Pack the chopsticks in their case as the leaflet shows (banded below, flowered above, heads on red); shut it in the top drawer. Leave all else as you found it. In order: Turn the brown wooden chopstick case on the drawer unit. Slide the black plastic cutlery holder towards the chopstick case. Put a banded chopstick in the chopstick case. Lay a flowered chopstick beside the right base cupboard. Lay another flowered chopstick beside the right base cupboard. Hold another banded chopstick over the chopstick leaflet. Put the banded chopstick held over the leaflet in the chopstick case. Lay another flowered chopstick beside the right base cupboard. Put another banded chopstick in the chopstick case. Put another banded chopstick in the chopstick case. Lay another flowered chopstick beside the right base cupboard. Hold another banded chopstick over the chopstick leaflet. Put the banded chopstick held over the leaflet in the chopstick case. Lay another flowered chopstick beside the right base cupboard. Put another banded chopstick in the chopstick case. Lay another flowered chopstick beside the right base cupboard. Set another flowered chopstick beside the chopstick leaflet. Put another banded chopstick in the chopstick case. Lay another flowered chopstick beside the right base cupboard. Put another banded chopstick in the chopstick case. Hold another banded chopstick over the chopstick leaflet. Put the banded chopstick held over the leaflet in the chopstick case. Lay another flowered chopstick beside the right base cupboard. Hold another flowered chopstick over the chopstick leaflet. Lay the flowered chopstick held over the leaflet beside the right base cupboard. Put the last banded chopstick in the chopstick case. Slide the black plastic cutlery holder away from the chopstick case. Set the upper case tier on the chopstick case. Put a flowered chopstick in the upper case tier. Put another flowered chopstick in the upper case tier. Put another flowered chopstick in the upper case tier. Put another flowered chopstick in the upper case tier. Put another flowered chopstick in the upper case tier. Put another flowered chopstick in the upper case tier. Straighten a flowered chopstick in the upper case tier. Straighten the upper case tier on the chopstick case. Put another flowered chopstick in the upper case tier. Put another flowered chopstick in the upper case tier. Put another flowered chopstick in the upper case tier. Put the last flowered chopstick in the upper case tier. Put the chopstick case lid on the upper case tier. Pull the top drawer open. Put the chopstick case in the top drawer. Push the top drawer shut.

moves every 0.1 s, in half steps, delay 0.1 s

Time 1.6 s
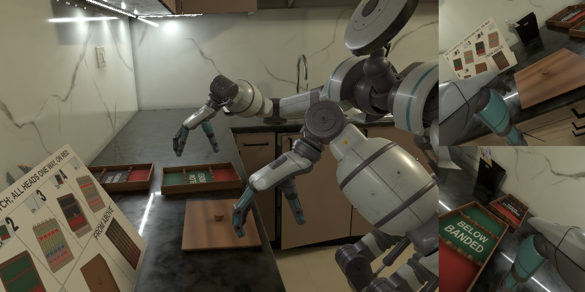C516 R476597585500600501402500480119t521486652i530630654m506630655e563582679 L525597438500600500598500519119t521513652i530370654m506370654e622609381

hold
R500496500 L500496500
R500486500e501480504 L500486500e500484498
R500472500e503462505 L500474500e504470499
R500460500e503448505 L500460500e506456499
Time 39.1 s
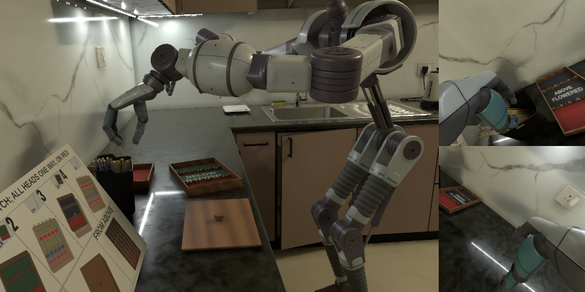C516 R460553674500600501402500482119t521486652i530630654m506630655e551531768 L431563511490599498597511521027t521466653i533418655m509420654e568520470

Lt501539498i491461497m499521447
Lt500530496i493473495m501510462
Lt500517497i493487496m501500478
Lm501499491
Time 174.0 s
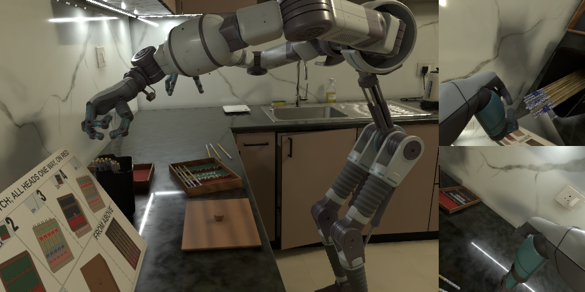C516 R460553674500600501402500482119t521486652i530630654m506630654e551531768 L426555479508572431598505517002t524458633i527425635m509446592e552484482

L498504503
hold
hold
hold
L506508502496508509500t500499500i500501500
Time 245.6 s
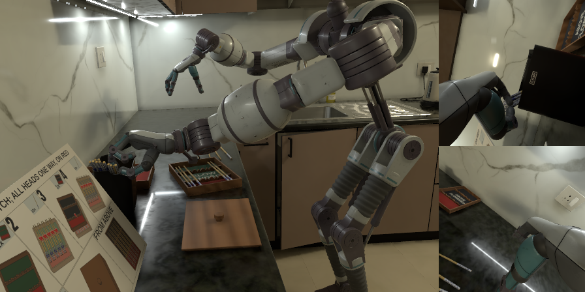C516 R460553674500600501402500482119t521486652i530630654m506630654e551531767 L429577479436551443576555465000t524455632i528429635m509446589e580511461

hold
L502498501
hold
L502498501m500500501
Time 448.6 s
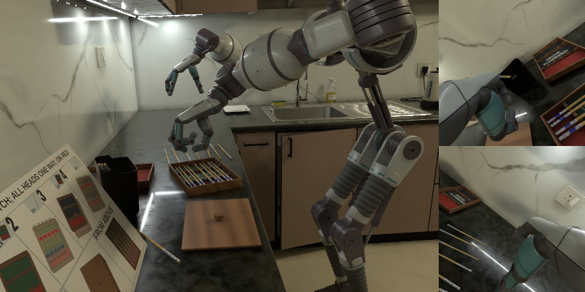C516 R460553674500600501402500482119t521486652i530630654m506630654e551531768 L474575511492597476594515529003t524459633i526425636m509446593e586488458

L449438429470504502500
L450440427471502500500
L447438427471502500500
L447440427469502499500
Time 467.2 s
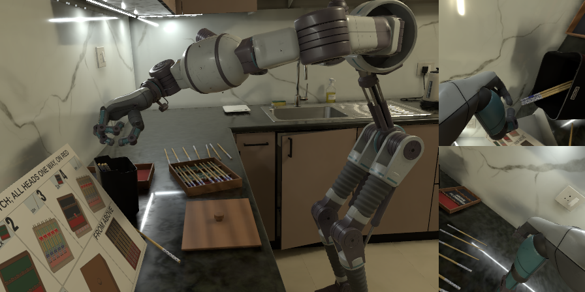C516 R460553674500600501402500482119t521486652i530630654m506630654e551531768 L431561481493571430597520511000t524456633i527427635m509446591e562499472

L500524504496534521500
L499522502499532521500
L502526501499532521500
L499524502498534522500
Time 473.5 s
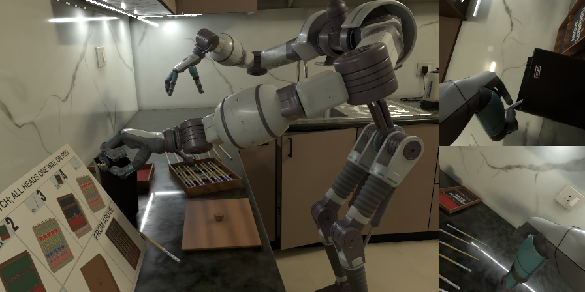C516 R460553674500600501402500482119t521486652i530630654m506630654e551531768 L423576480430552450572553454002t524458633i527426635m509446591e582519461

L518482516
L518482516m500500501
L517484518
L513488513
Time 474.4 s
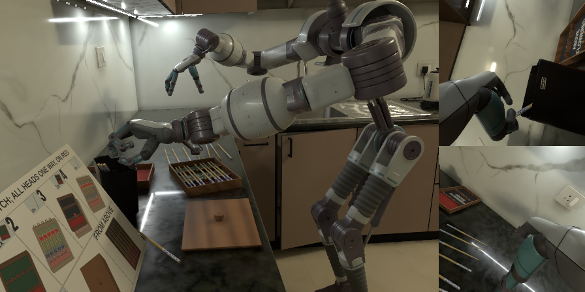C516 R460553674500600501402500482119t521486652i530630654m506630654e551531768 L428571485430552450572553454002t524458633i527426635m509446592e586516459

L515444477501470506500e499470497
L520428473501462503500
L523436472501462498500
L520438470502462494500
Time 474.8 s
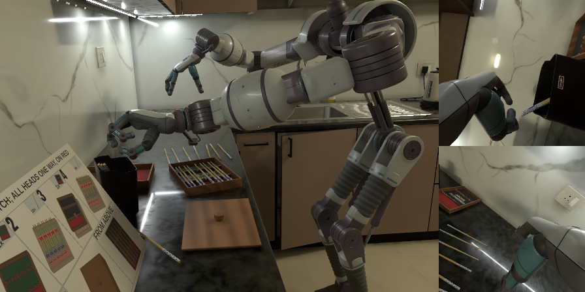C516 R460553674500600501402501482119t521486652i530630654m506630654e551531768 L431562481438551440577555467002t524458633i527426635m509446592e586512458

L519442467502462489500e478464507
L518446469505464484500
L519448467506466480500
L519452467506468476500
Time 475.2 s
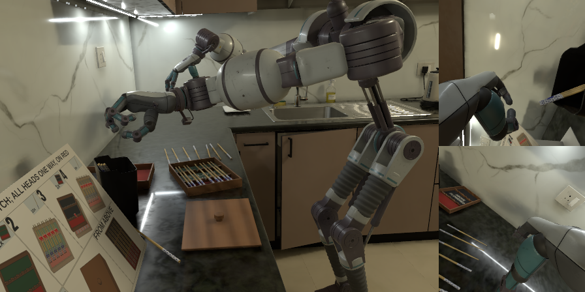C516 R460553674500600501402500482119t521486652i530630654m506630654e551531768 L436550474458555428586550489002t524458633i527426635m509446593e583505459

L516456468507472474500
L515466474507478474500
L511476479507484478500
L508484484506490483500e488476507
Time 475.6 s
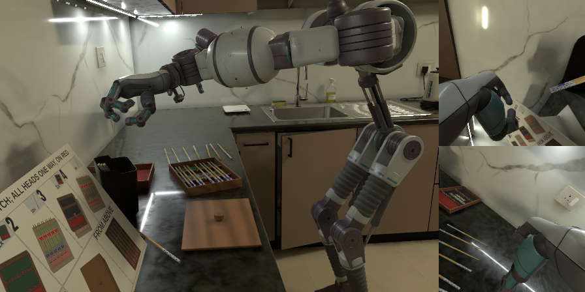C516 R460553674500600501402500482119t521486652i530630654m506630654e551531768 L440542467482564425593535508002t524458633i527426635m509446593e579499461

L505486489503492488500
L504492493503496492500
L502498497500498496500
L500498496501498498500
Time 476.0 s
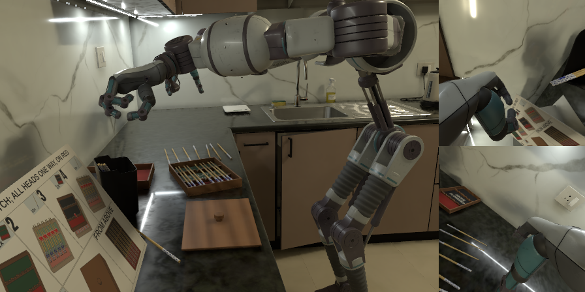C516 R460553674500600501402500482119t521486652i530630654m506630654e551531768 L442539465492568427596525514002t524458633i527426635m509446593e577496462

hold
hold
hold
L485520519503492492500
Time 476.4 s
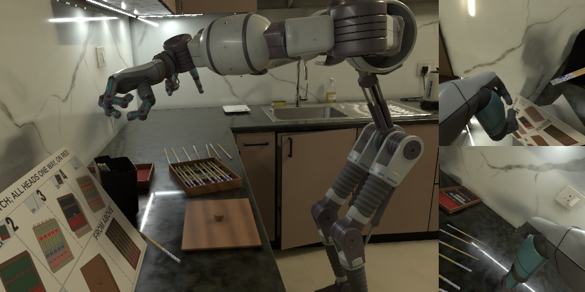C516 R460553674500600501402500482119t521486652i530630654m506630654e551531768 L442539464494568427596525515002t524458633i527426635m509446593e577495462

L469542540505484484500
L460556555508482481500
L458554554506482483500e416508560
L466546545505484484500
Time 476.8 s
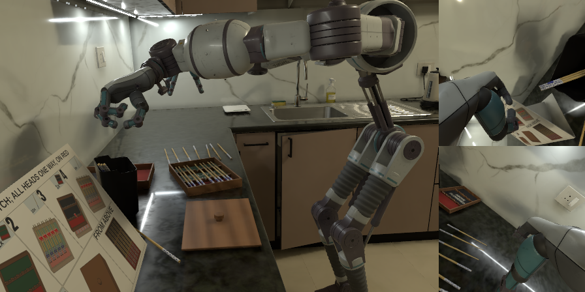C516 R460553674500600501402501482119t521486652i530630654m506630654e551531768 L437548472508571430596514525002t524458633i527426635m509446593e566497469

L475534534505486489500
L485524524504490491500
L489518517502494494500
L492512512502496497500
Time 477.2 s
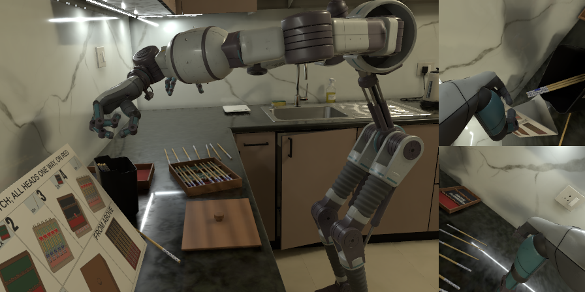C516 R460553674500600501402500482119t521486652i530630654m506630654e551531768 L433554478520572433594505534002t524458633i527426635m509446593e553499479

L494508506
L496502502
hold
L500500500500500500500
L500500500
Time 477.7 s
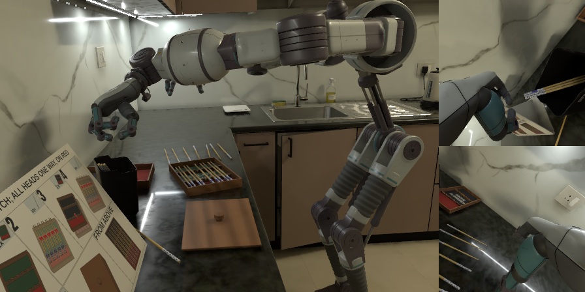C516 R460553674500600501402500482119t521486652i530630654m506630654e551531768 L432556480522572434593504535002t524458633i527426635m509446593e551500482

L500502500500502500500t500498500i500501501
L501506503499512509500t500498499i500501500
L503512502495524518500t500499500i500501500
L506516502495532523500
L504518500496532524500e560512451
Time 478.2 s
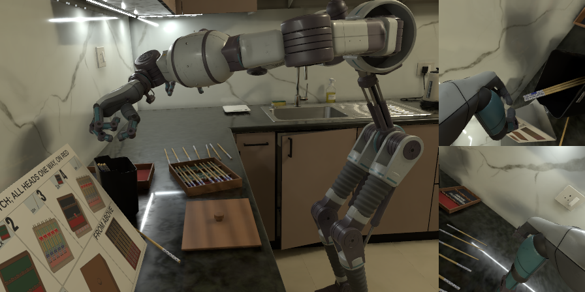C516 R460553674500600501402501482119t521486652i530630654m506630654e551531768 L431557480512572432596510527000t524457633i527426635m509446593e555501478

L504520500496532524500e557512456
L503522502496534524500e559518457
L503522502496534524500e559522460
L503522499495532526500
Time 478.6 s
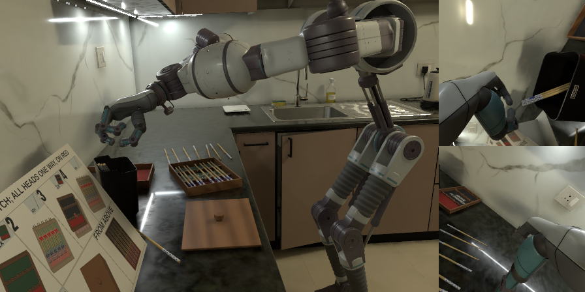C516 R460553674500600501402500482119t521486652i530630654m506630654e551531768 L431560481484570430596527505001t524457633i527427635m509446593e567504469

L503518499495532526500
L503522499496534524500
L503522499496534524500
L503522499495534526500
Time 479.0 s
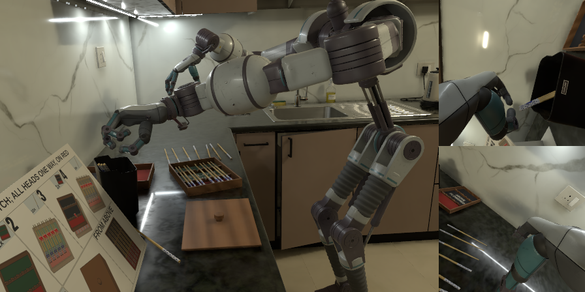C516 R460553674500600501402500482119t521486652i530630654m506630654e551531768 L430564481457562434589542483001t524457633i527427635m509446593e577510462

L501520498495534526500
L500522496495534526500e542540487
L500522496495534526500
L502522497496532524500
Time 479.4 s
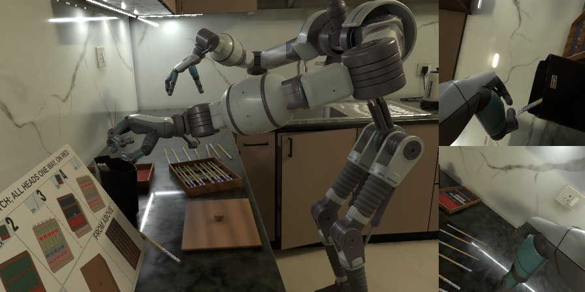C516 R460553674500600501402500482119t521486652i530630654m506630654e551531768 L429567482434551445574556462001t524457633i527427635m509446593e587517459

L502522497496530524500
L500520496496528521500e515540503
L498522496496528521500e501524506
L493520496496528521500
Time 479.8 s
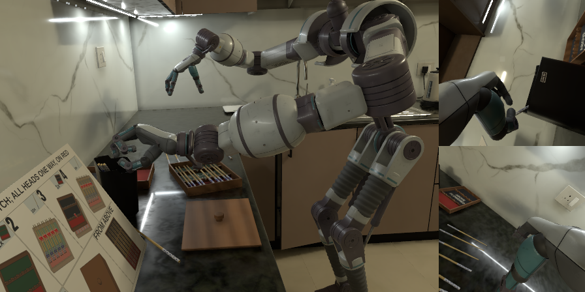C516 R460553674500600501402500482119t521486652i530630654m506630654e551531768 L429571482417538460555565447001t524457633i527427635m509446593e592526458

L491524496496524517500
L483518494499514509500
L477512492
L473510490
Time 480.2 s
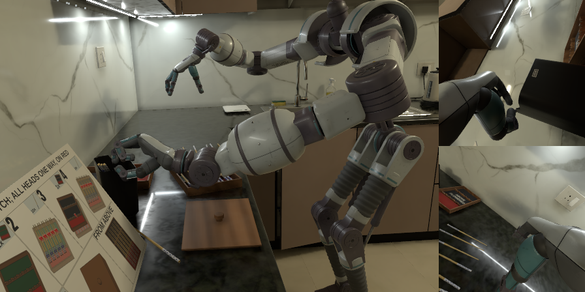C516 R460553674500600501402500482119t521486652i530630654m506630654e551531768 L426574481408527473539569438001t524457633i527427635m509446593e589529460

L479510491
hold
hold
L500500500
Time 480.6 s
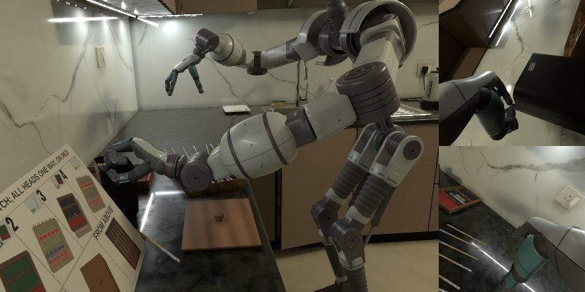C516 R460553674500600501402500482119t521486652i530630654m506630654e551531768 L422576480408527473538569438001t524457633i527427635m509446593e585530462

hold
Lt499497500i500503500
Lt500495500i501505500
hold
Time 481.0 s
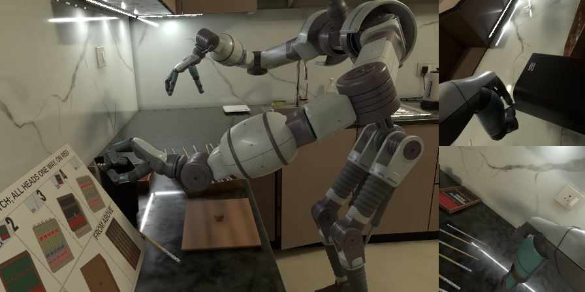C516 R460553674500600501402500482119t521486652i530630654m506630654e551531768 L422576479408527473538569438000t524457633i527427635m509446593e585531462

Lt500496500i500505500
Lt500500499i500501499
Lt501498498i501503498m500500497
Li500502498m500501496
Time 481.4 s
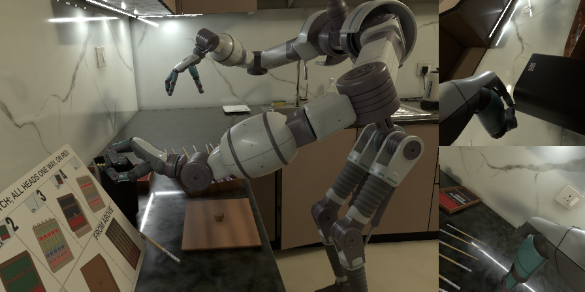C516 R460553674500600501402500482119t521486652i530630654m506630654e551531768 L422576480408527473538569438000t523454634i527431636m509446593e585531462

Lt501497498i500503499
Lt501496498m500500496
Lm500500496
Lm500500496
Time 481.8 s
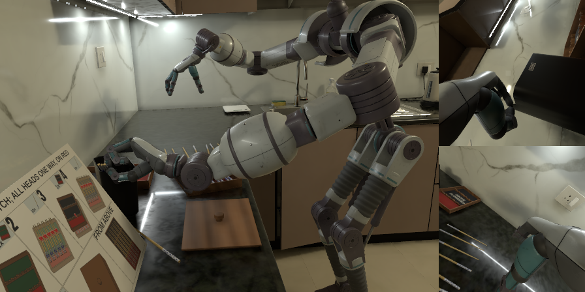C516 R460553674500600501402500482119t521486652i530630654m506630654e551531768 L422576480408527473538569438000t524454633i527431635m509446588e585531462

Lm500500496
L499500497
L501494491
L501486484m500499498
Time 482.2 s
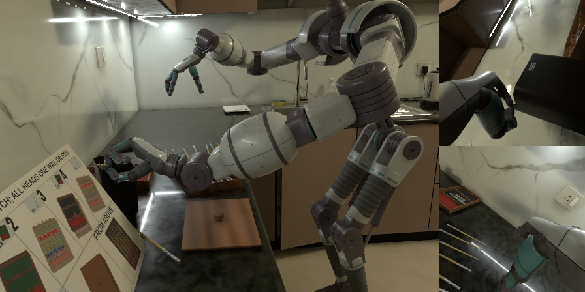C516 R460553674500600501402500482119t521486652i530630654m506630654e551531768 L422576479408527473538569438000t523454633i527431635m509446583e585530462

L501480479
L504478476t501499500
L506468468500494496500i500501500m500500501
L509456460500486493500m500500503
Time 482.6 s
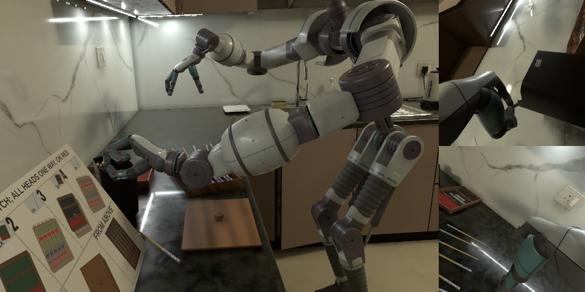C516 R460553674500600501402500482119t521486652i530630654m506630654e551531768 L423573476408527473538569439000t524452633i527431635m509445581e586529461

L512446453500482488500
L513448451500480488500i500502499
L511452457502484489500m500500501e524470485
L510464466501486491500
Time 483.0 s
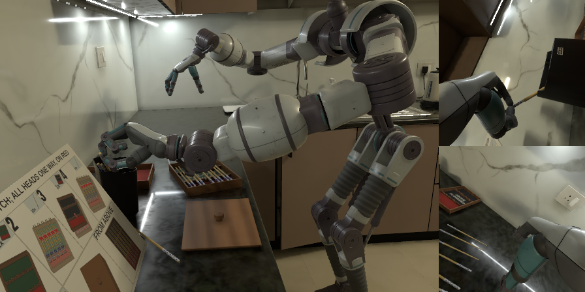C516 R460553674500600501402500482119t521486652i530630654m506630654e551531768 L425563466414533462550566444000t525453633i527431635m509445584e593524458

L506470473500490493500
L504484483499494494500
L502488489499496497500m500500501
L502494494501496498500
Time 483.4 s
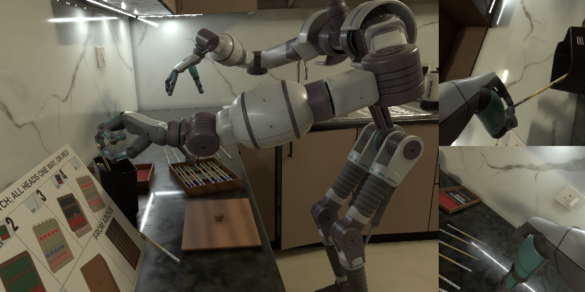C516 R460553674500600501402501482119t521486652i530630654m506630654e551531768 L427557460418538457557563448000t525453633i527432635m509445585e595520456

hold
L501500498
hold
hold
L505474477502490494500
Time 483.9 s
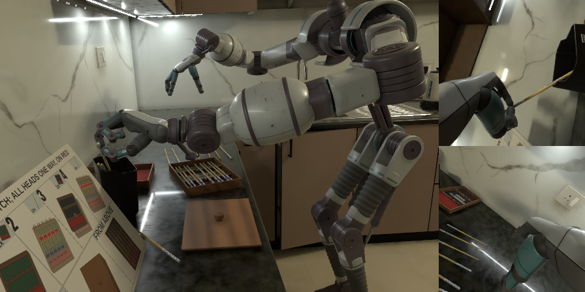C516 R460553674500600501402500482119t521486652i530630654m506630654e551531768 L427556459419539455559563449000t525453633i527432635m509445585e596519455

L509446453500480488500
L512424441501476487500e508424488
L516432442503476485500e508418491
L511430438503482488500t500498499e509428494
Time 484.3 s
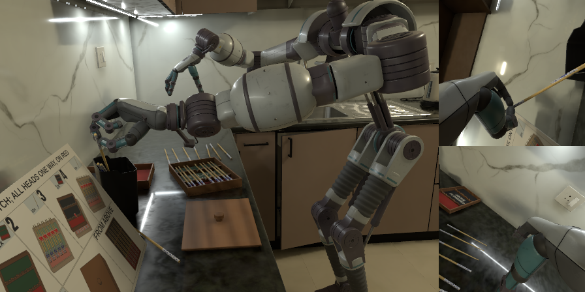C516 R460553674500600501402500482119t521486652i530630654m506630654e551531768 L429548451427544447567560456000t525453633i527432635m509445585e597511454

L507432438502488489500m500500499
L504444443t500497499i501503499m500500498
L503452452m500500497
L503466466m500500497
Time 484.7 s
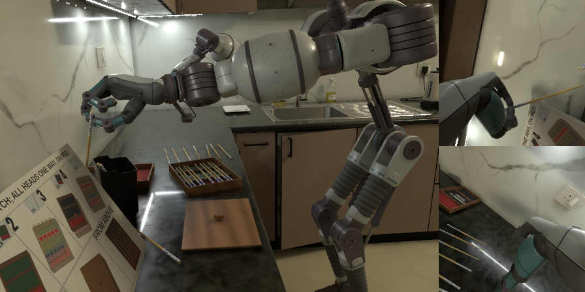C516 R460553674500600501402500482119t521486652i530630654m506630654e551531768 L431534438435549441575555463000t525452633i527432635m509445585e598499453

L501472477
L499484487t500498499i500502499m499500500
L498490492m500500502
hold
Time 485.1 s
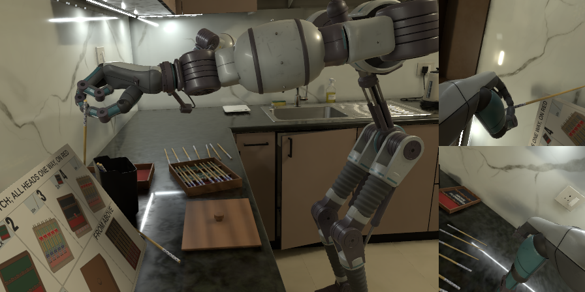C516 R460553674500600501402500482119t521486652i530630654m506630654e551531768 L431528433435549441575555464000t525452633i528432636m509445582e599497453

Lm500500502
hold
hold
L503478540510500499500
L503458580522502500500
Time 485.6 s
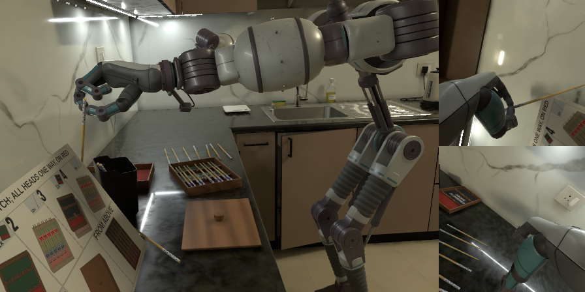C516 R460553674500600501402500482119t521486652i530630654m506630654e551531768 L431528432435549441575555464000t525452633i528432636m509445584e599497453

L502446606525502497500e498450503
L501456608527502496500e494452506
L500462610527502496500e490452508
L501472605528502494500i500503498
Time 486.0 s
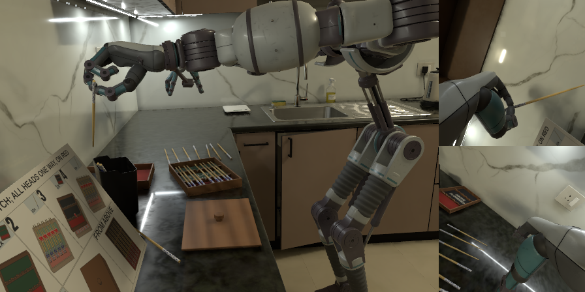C516 R460553674500600501402500482119t521486652i530630654m506630654e551531768 L432519452435558451575560472000t525452633i528432636m509445584e600488453

L500478607528500494500t500497499m500500499
Re498502499 L500488610529500492500i501504498m500500498e478474512
L501494613527500491500m500500497e474472514
L502500611527500491500e471476515
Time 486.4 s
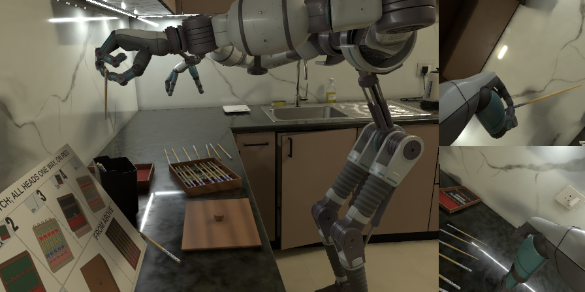C516 R460553674500600501402501482119t521486652i530630654m506630654e551531768 L432515475438570464577561484000t524452633i527432636m509445584e596482455

L502510611525500490500i500503498e466484516
L500516607526500489500e462486518
L500528607525500487500e455490521
L498534606525500487500i501504498e455494521
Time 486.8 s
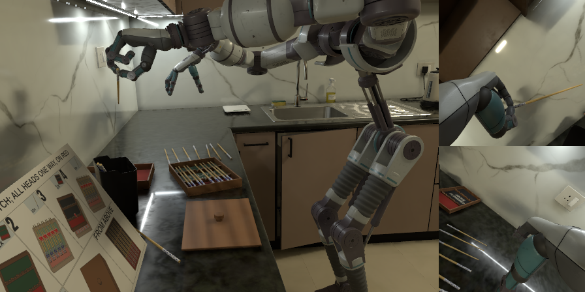C516 R460552674500600501402500482119t521486652i530630654m506630654e551531768 L433517498443579478582558495000t524452633i527432636m509445581e590478458

L499536604522498488500t500498499i501503498e454494523
L500546603522498488500t500497499e451502523
L501554598520498487500i501504498e448508526
L498552594520498487500e448506528
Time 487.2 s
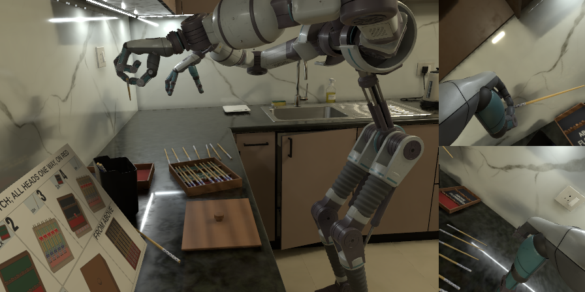C516 R460553674500600501402501482119t521486652i530630654m506630654e551531768 L433526520450586491586550505000t524452633i528432636m509445581e580478463

L500562593520498484500
L500566593517498485500
L500570588516498486500e445520533
L499570585516498486500e447522535
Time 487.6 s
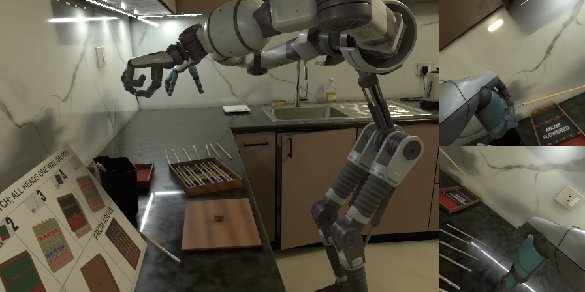C516 R460553674500600501402500482119t521486652i530630654m506630654e551531768 L434538540460591503591540513000t525452633i528432636m509445581e569480469

L499574583514498485500e444528538
L499576583514498485500t500498499i500503498e446530539
L499582578514496485500e448530540
L499580575513496487500m500500501e450534541
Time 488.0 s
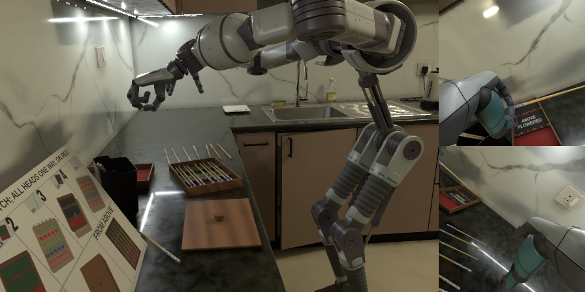C516 R460553674500600501402501482119t521486652i530630654m506630654e551531768 L434554558469594512594528518000t524452633i528432636m509445581e557486477

L500586577511498486500t500497499e450540544
L500586574511498486500e452544545
L498584573510498488500t500499499m500500501e451544549
L500590569509496487500m500500502e457548548
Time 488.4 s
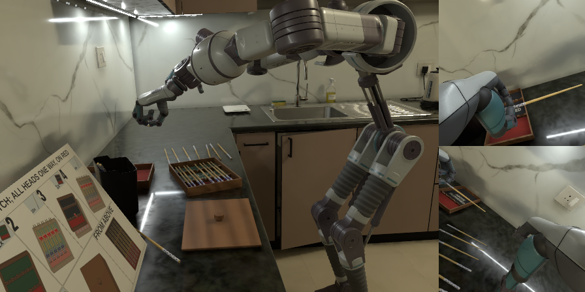C516 R460552674500600501402500482119t521486652i530630654m506630654e551531768 L434571575479596520596517523000t524452633i527432636m509445582e547493486

L500590569509496487500t500498499e457550551
L499588568509498487500e461550553
L500596567506498487500i500502499e462556554
L497588560507498490500m500500501e468554553
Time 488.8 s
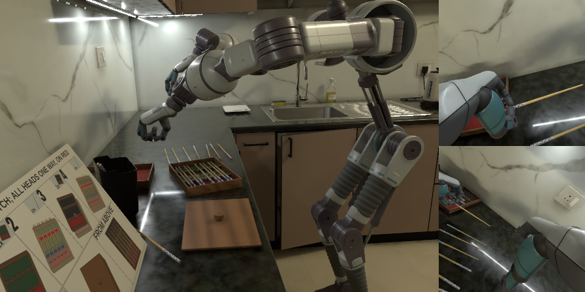C516 R460553674501600501402501482119t521486652i530630654m506630654e551531768 L435590589488596526597505525000t524452633i527432635m509445584e538504497

L502590542505498492500i501503498e477554542
L500580522m500500499e489550528
L501560506t500497499i501504498e495538516
L503538499m500500497
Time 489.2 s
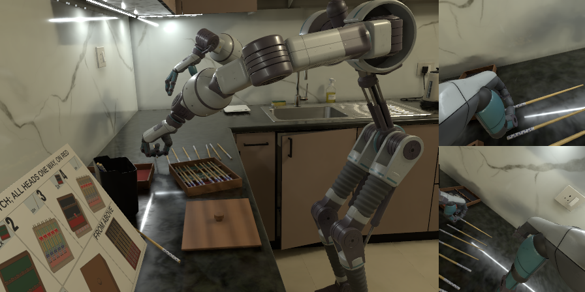C516 R460553674500600501402500482119t521486652i530630654m506630654e551531768 L434608599494596529596498526000t524452633i528432635m509445584e533514506

L501520498i500503498
L500514500t500498499m500500499
Lm500500502
hold
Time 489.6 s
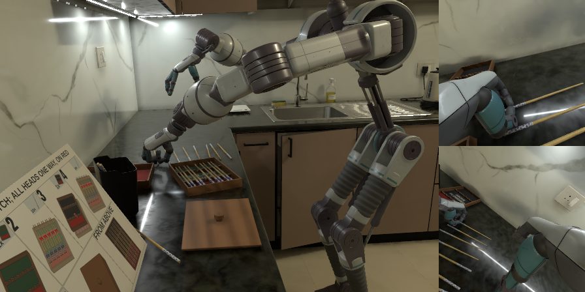C516 R460553674500600501402500482119t521486652i530630654m506630654e551531768 L435614599493595529596499527000t524452633i527432636m509445582e533518507

Lm500500503
hold
Lt500499500i500502499m500500501
Li500501500m500500499
Lt500501500i500499500
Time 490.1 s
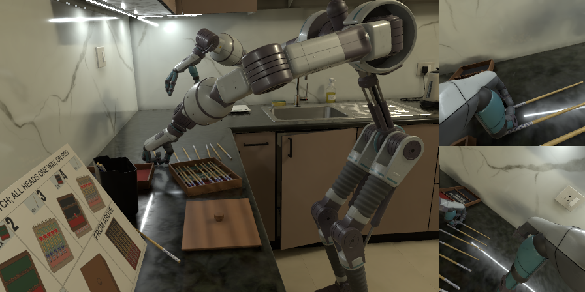C516 R460553674500600501402500482119t521486652i530630654m506630654e551531768 L435614599493595529596499527000t524452633i527432636m509445585e533518507

hold
Lt500502500i500499500
Lt500502500i500497500m500500501
Lt500505500i499494500m500501504
